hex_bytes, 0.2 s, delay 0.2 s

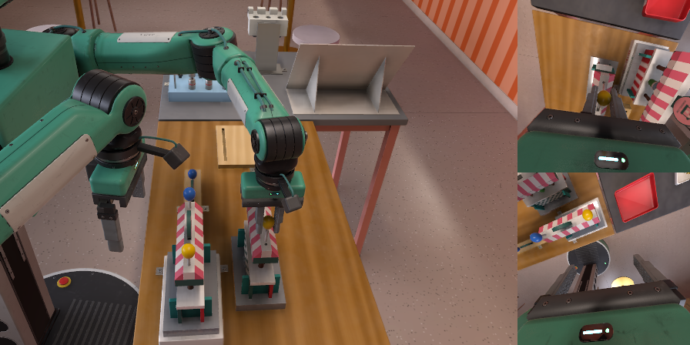R -172 532 523, 0 100 0, -8 0 -100, 110. L 61 651 629, 0 100 0, -99 0 -11, 22. Base. Camera 890, 4 63 77, 100 -7 0

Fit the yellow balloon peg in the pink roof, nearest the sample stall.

800800800800800800000801801829800800800FFF800800800
